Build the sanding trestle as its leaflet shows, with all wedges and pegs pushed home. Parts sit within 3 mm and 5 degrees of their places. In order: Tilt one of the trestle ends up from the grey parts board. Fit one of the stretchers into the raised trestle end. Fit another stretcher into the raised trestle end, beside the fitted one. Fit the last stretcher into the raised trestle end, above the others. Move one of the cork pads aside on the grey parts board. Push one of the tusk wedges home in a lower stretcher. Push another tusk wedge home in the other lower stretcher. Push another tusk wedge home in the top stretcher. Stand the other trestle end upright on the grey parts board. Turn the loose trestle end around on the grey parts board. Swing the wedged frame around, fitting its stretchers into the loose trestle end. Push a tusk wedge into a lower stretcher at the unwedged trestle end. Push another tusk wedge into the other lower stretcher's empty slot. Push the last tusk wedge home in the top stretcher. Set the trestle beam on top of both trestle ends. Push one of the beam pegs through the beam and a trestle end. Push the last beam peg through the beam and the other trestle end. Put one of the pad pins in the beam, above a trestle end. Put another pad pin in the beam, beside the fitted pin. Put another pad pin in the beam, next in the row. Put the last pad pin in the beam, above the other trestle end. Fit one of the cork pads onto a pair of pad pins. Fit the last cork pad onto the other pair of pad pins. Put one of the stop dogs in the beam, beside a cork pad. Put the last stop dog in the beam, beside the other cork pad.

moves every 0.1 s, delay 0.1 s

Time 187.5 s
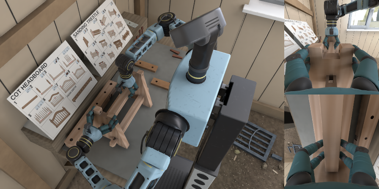C553 R479759443500600500410500544029t518478630i519523631m481523631r481478630e531692497 L455741395544500590590500456093t519553631i519444631m481437631r481560632e486728295

hold
R500500497t500515495i499474489m499474489r499525489 Lt500480501i500531501m500523504r500475504
Rt501500500i500501500m500500501r500499500 Lt500501500i500500499m500499500r500501500
Rt500498500i500502500m500502500r500498500 Lt500502500i500498500m500498500r500502500
Rt500496500i500504500m500504500r500496500 Lt500504501i500497501m500497500r500504500
R500501499t500493500i500507500m500507499r500492500 Lt500513499i500491500m500492497r500509496
Rt500492500i500507500r500491500 Lt500518495i500486496m500488493r500514492
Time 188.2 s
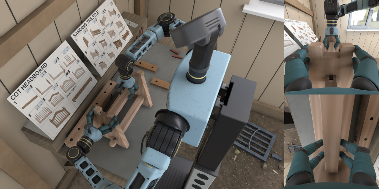C553 R478759442500600500410500544037t518474630i519527631m481527631r481474631e531692497 L455742395544499590590500456103t519558632i519439631m481432630r481566631e486728295

Ri500504500m500504500r500494500 L502499501500500500500t500513495i500489496r500513491
Rt500498500r500498500 L502499501t500505497i500494497m500498498r500504497
Li500499499m500504502r500496502
Lt500499501m500505503
Lr500496503
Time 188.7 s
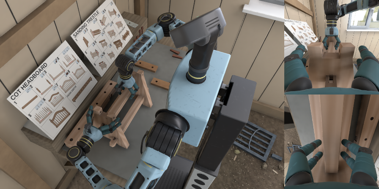C553 R478759442500600500410500544048t518468630i519532631m481532631r481468631e531692497 L455742395544499590590500456112t519573627i519428628m481426626r481574626e486728295

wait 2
R501501500
R501495500
R501484500
R501471500 L499499496
R501462500 L496499489
